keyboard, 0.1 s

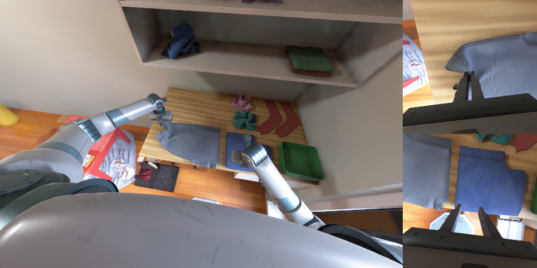R 210 720 266, 5 97 25, 98 0 -17, 50. L -236 775 524, 4 100 1, 99 -3 -10, 7. Base. Head 10 58. Camera 1642, 0 85 53, 100 0 0

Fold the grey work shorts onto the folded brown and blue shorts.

L> d10 r9 s1 i1 j1 x2
